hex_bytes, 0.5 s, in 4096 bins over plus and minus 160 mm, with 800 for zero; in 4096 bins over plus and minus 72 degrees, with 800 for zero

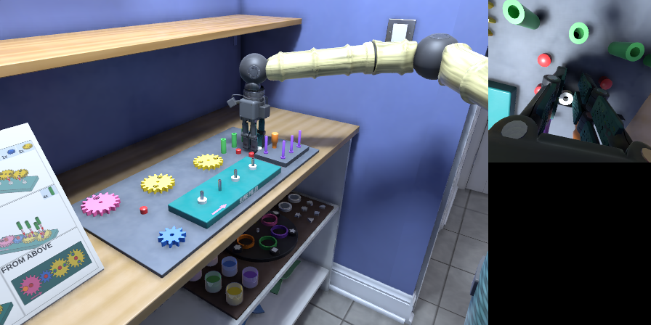R 31 453 1033, 0 100 1, 58 0 81, 21. Base. Camera 491, 0 45 89, 100 0 0

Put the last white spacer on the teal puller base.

6F74FB59E80B7F9A71FFF800800800
